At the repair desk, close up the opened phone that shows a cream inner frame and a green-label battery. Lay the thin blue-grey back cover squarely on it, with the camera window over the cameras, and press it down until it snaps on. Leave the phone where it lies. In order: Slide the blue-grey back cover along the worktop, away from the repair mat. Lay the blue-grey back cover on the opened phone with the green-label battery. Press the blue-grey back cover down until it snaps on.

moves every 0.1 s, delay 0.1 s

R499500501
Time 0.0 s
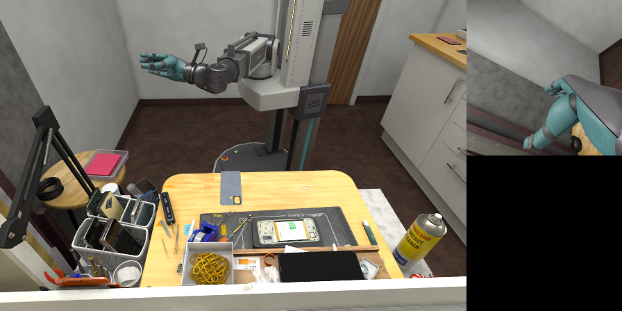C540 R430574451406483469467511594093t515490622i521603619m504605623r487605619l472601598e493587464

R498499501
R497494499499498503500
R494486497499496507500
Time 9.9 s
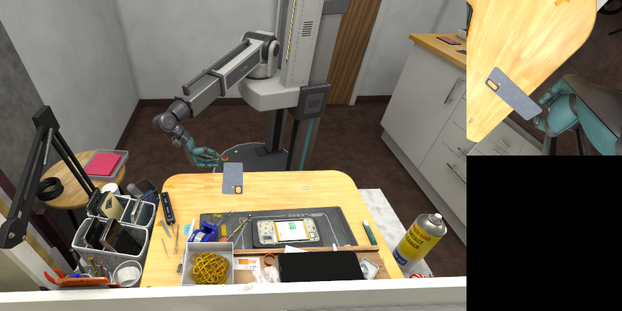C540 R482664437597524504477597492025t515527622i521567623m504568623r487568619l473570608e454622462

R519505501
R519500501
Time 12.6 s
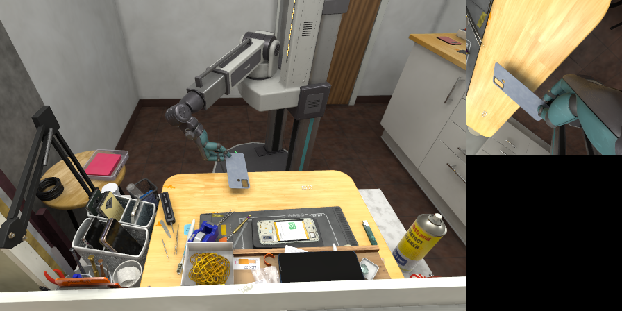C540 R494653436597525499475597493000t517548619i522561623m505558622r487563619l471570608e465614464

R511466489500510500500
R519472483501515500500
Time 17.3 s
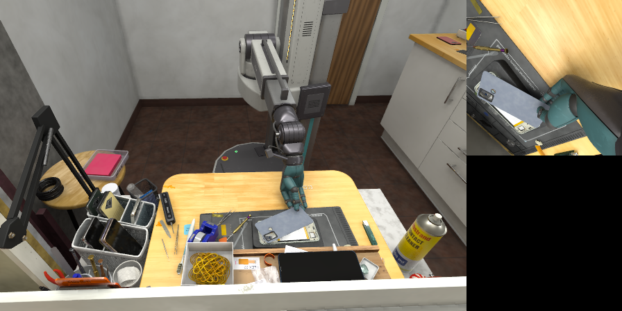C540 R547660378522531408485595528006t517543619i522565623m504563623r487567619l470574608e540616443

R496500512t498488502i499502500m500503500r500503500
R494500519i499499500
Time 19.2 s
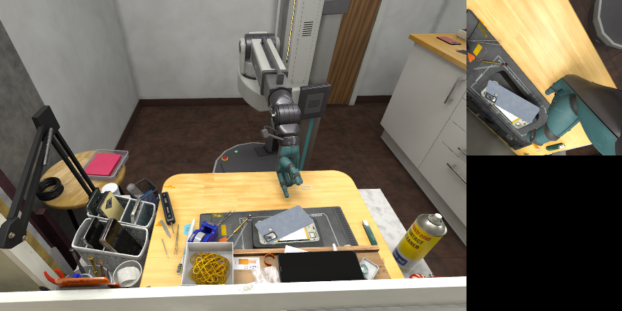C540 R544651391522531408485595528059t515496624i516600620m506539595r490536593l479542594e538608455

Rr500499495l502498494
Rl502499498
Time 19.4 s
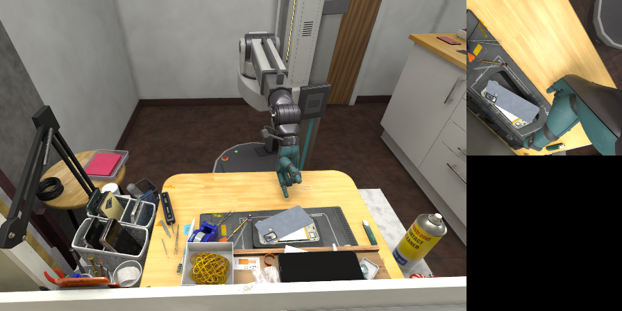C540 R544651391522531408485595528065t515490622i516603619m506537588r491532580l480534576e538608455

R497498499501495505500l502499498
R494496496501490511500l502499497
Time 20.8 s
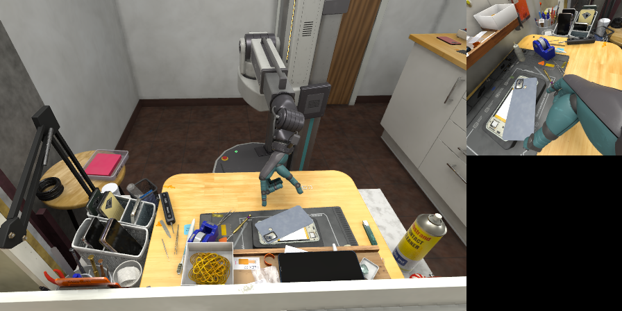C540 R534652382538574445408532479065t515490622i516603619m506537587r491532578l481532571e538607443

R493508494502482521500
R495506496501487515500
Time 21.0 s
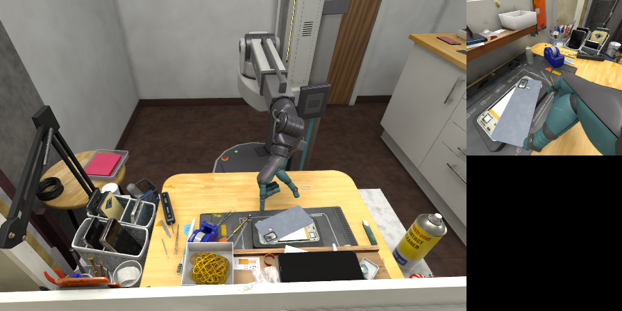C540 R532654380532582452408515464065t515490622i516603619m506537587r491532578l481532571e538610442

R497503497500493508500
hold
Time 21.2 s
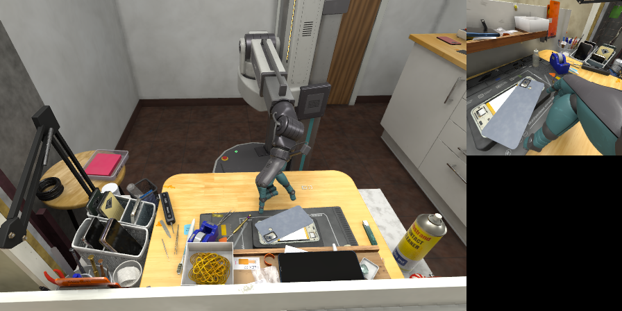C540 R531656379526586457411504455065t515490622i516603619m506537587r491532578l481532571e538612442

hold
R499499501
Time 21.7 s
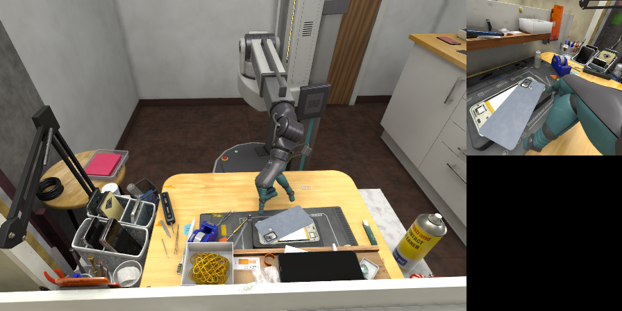C540 R531656379525587457412502453065t515490622i516603619m506537587r491532578l481532571e538612442

R505507495
R505504494500501500500
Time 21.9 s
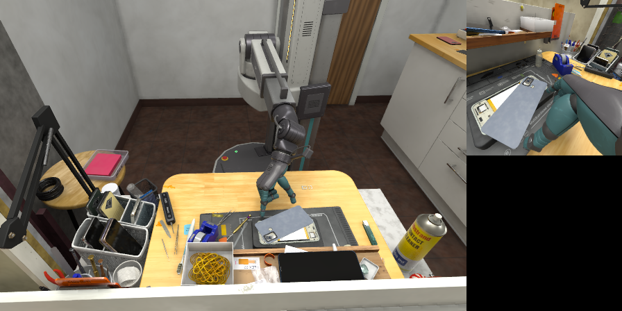C540 R532658378525587457412502453065t515490622i516603619m506537587r491532578l481532571e539613441

R505502494500504500500
R505500496500508500500
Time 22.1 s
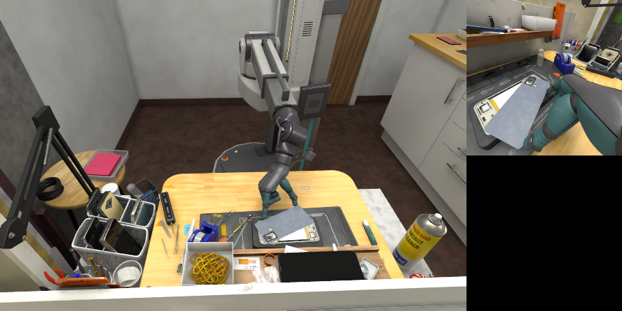C540 R533659376525587456411502454065t515490622i516603619m506537587r491532578l481532571e541614439

R505499496500510499500
R505499496500510499500
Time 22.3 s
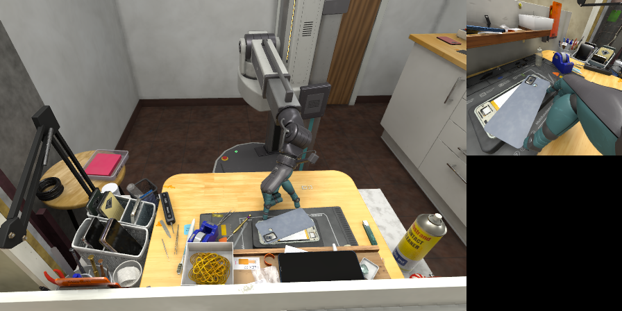C540 R534659375522587455408502460065t515490622i516603619m506537587r491532578l481532571e543615438

R504499496501510499500
R504499496501510500500
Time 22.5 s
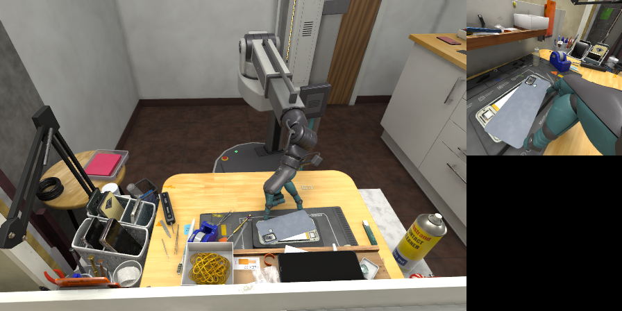C540 R535659374519586453406503467065t515490622i516603619m506537587r491532578l481532571e546615435

R504499495500510500500
R504499496500509500500
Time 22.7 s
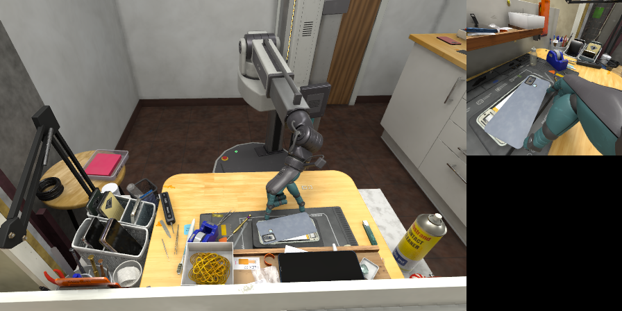C540 R536659373516587453403503474065t515490622i515603618m506537587r491532578l481532571e549614433

R502499498500506500500
hold
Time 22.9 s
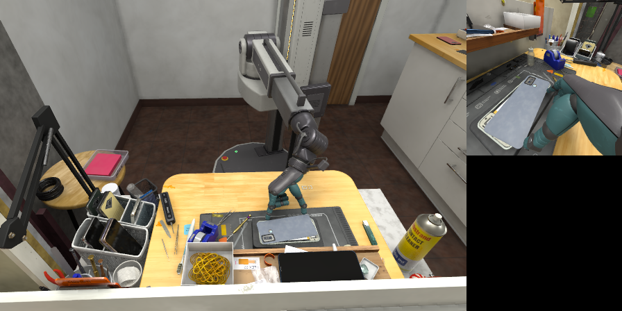C540 R537659372513587452402503480065t515490622i515603618m506537587r491532578l481532571e552614430

hold
R501500499500502500500
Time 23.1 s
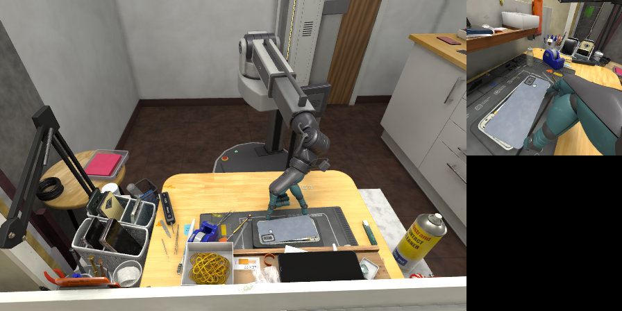C540 R537659372512587451402503481065t515490622i515603619m506537587r491532578l481532571e553614430

R502499498500504500500
R502499498500505500500
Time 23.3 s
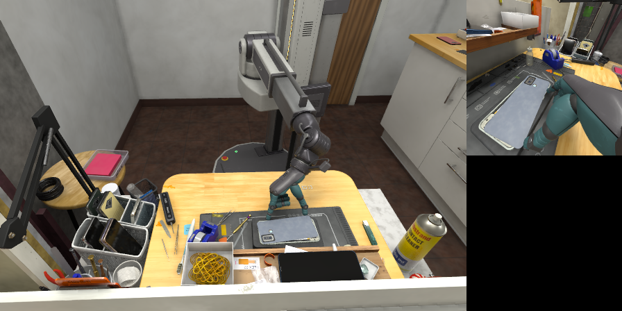C540 R538659372511587451401503483065t515490622i515604618m506537587r491532578l481532571e554614429

R502499499500505500500
R503499499500505499500
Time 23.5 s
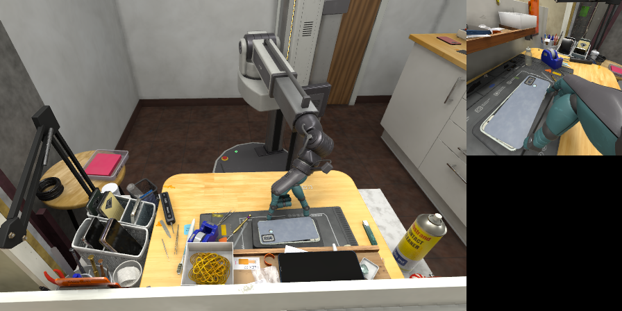C540 R538659371509587451401503487065t515490622i515603618m506537587r491532578l481532571e555614428

R503499498500504499500
hold
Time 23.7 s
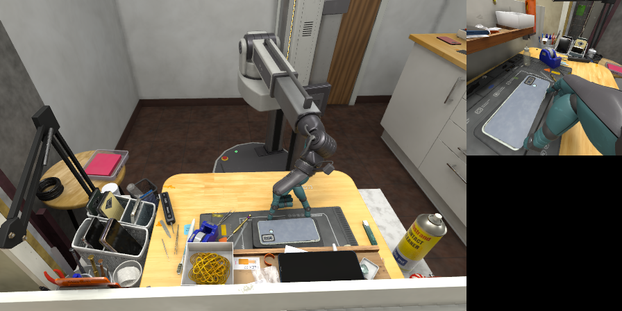C540 R539659371508587451401504491065t515490622i515603619m506537587r491532578l481532571e557614427

R500499500500501500500
R499499501
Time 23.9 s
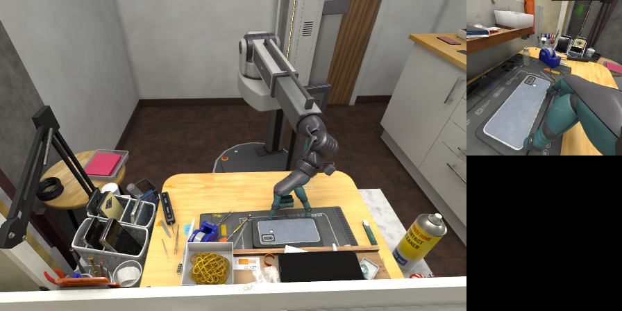C540 R539659371507587451400504492065t515490622i515603619m506537587r491532578l481532571e558614426

hold
R499498501
R499492502
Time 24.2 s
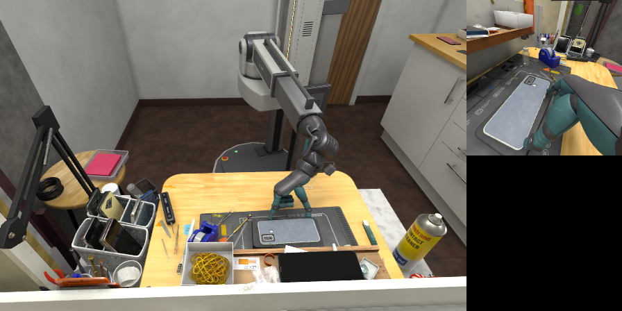C540 R539659371507587451400504492065t515490622i515603619m506537587r491532578l481532571e558614426

R498487501501500500500
R497486490508500501500
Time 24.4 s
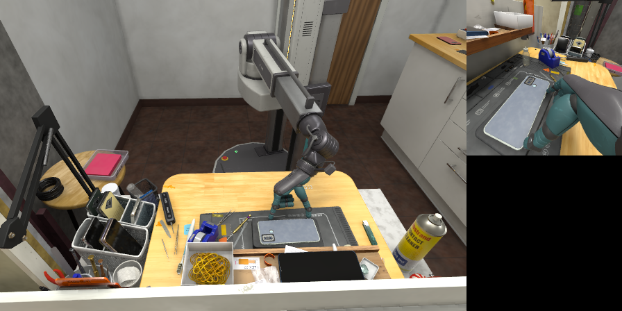C540 R539658371507587451400504492065t515490622i515603619m506537587r491532578l481532571e558613426

R495489476515500501500
R494495469518500501500
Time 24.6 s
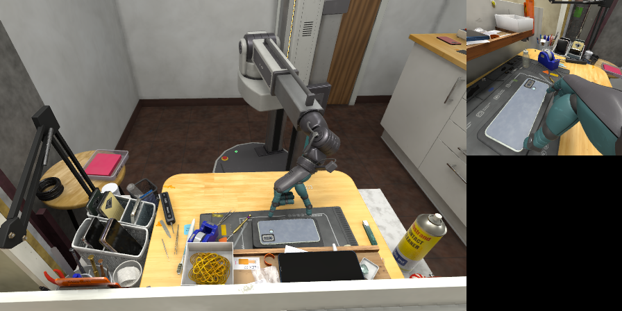C540 R539655370507589454400503492065t515490622i515603619m506537587r491532578l481532571e558610423

R494500471517500501500
R496507482511500500500
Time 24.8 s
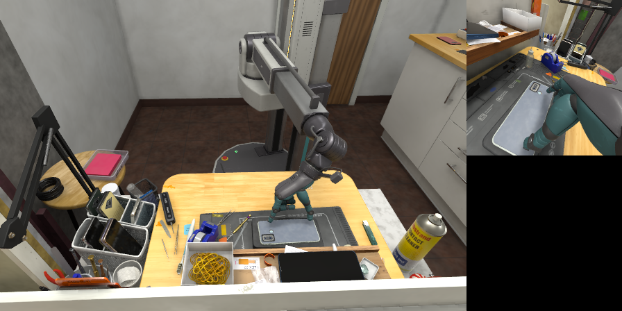C540 R538654363506594467400504493065t515490622i516603619m506537587r491532578l481532571e558606411

R498511494
R499511500
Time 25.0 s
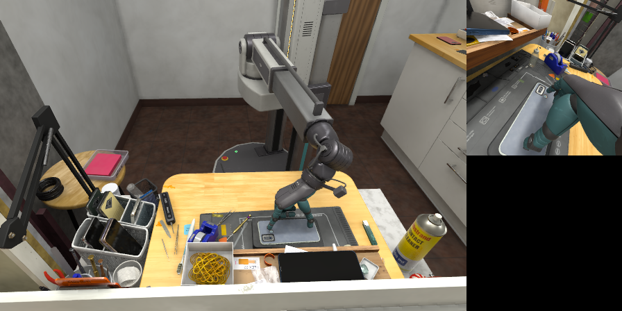C540 R537655359505597476400504493065t515490622i516603619m506537587r491532578l481532571e557606402

R499509501
R499509501
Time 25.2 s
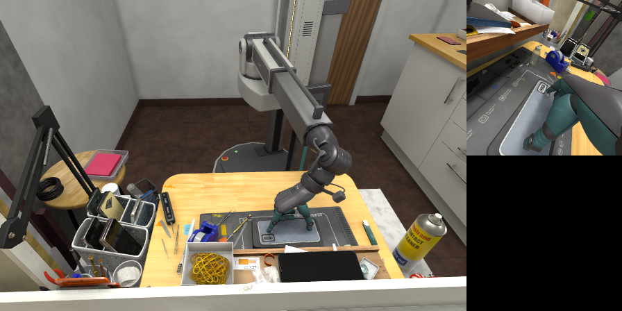C540 R537658359505597476400504493065t515490622i516603619m506537587r491532578l481532571e557608401

R500511501
R500512500t498502500
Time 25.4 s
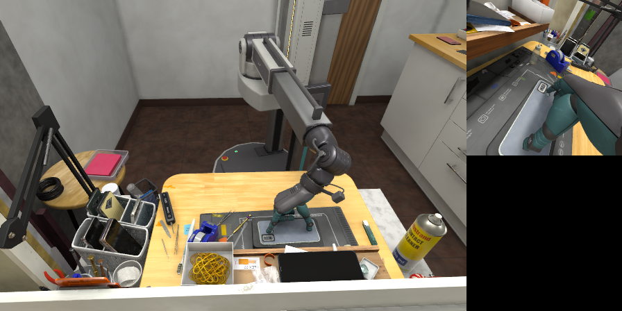C540 R537658359506597476400504493066t516489622i516603619m506537587r491532578l481532571e557609402

hold
hold
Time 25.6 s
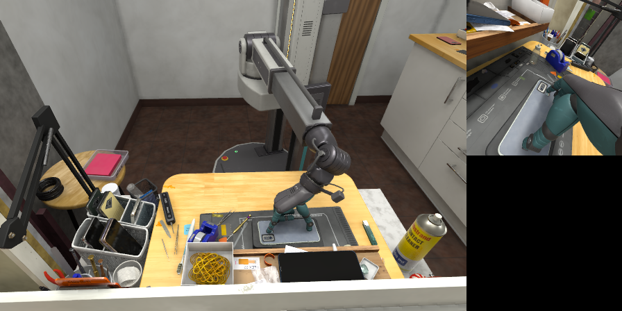C540 R537658359506597476400504493066t517489622i517603619m506537587r491532578l481532571e557609402

R500504500t497503500
R500496500
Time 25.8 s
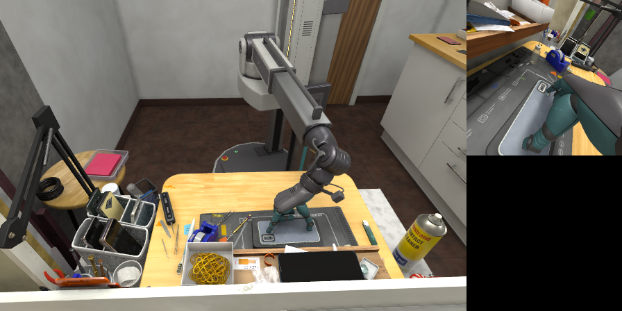C540 R537658359506597476400504493066t517489622i517604619m506537587r491532578l481532571e557609401

R500484500t496503500i498500500
R499472504498500501500t498501500
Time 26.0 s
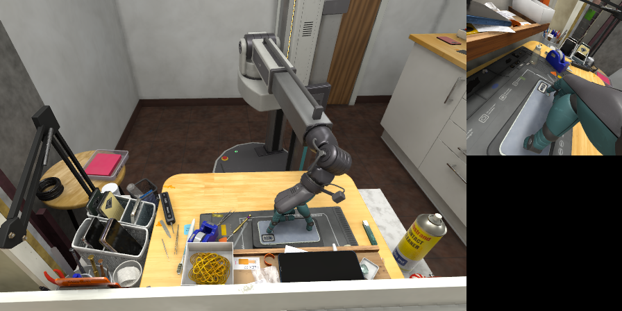C540 R537657359506597476400504493064t515491622i516604618m506537587r491532578l481532571e557608401

R498467517493500500500t501499500i499500500
R497468528488500499500i501500500
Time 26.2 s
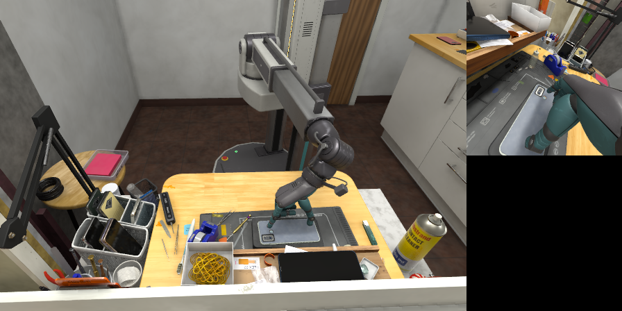C540 R537651360505596474400504493064t513491622i515603618m506537587r491532578l481532571e557604402

R496474535486500499500
R497479535485500499500
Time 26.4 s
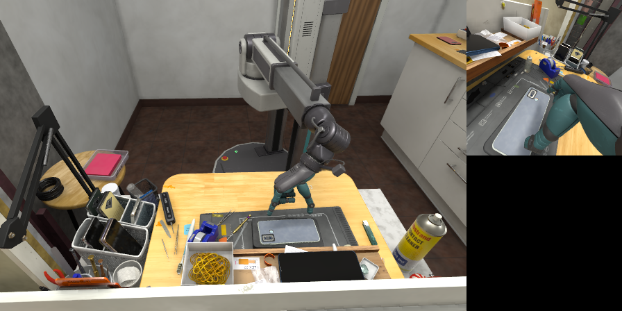C540 R537644366506593465400504493064t515490622i515603618m506537587r491532578l481532571e556599411

R497485528488500499500
R497490519492500500500
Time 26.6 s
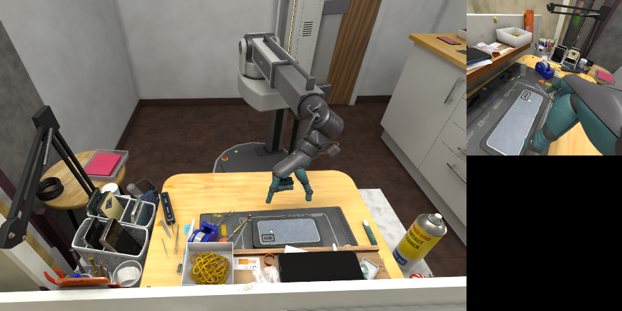C540 R536640373507589455400504492065t515490622i516603618m506537587r491532578l481532571e555597424

R498495510496500500500
hold
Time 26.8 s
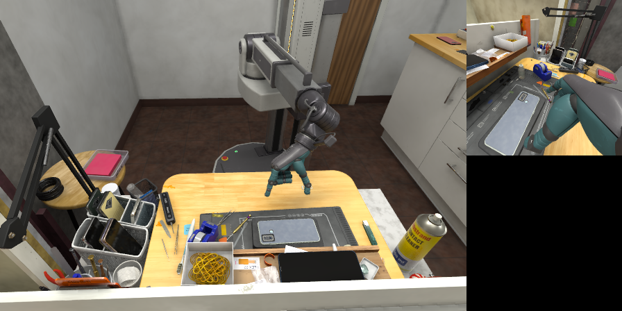C540 R536638376507587451400503492065t515490622i516603618m506537587r491532578l481532571e555597431

hold
hold
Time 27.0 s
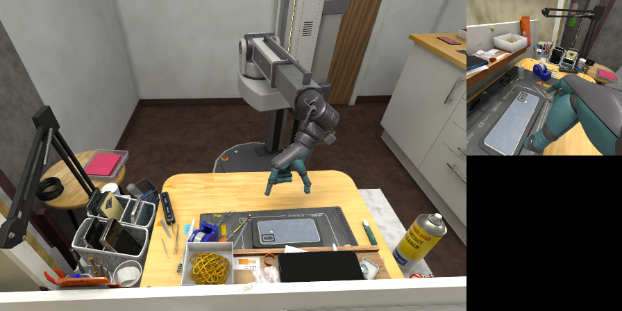C540 R536638376507587451400503492065t515490622i516603618m506537587r491532578l481532571e555597432

hold
hold
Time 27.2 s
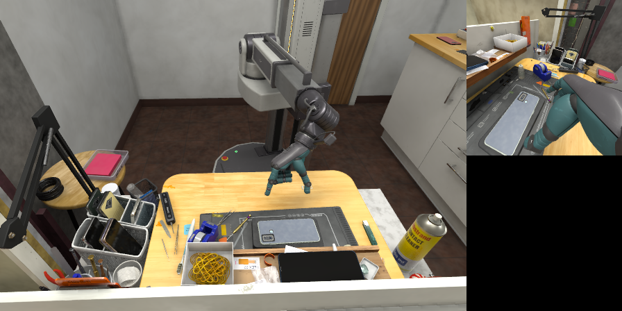C540 R536638376507587451400503492065t515490622i516603618m506537587r491532578l481532571e555597432

hold
hold
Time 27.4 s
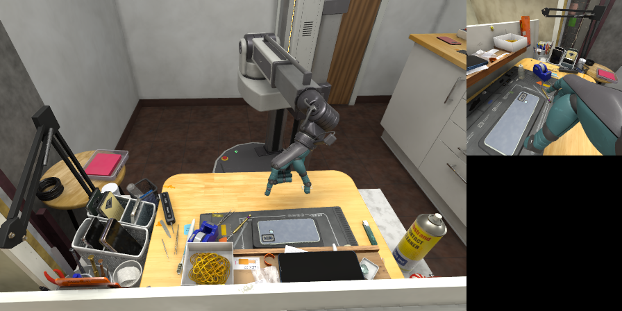C540 R536638376507587451400503492065t515490622i516603618m506537587r491532578l481532571e555597432

hold
hold
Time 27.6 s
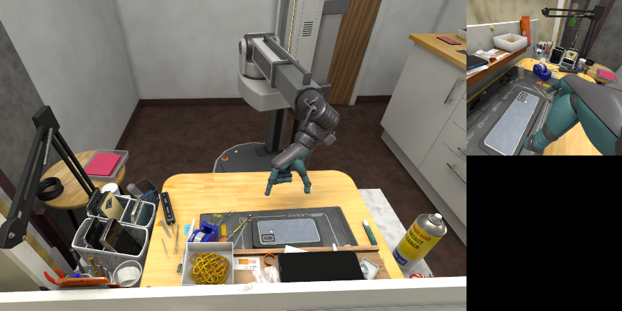C540 R536638376507587451400503492065t515490622i516603618m506537587r491532578l481532571e555597432

hold
hold
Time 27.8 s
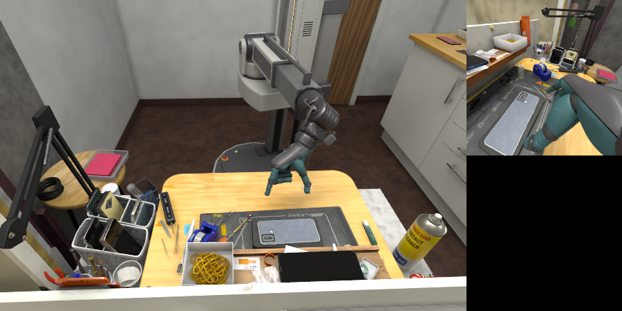C540 R536638376507587451400503492065t515490622i516603618m506537587r491532578l481532571e555597432

done
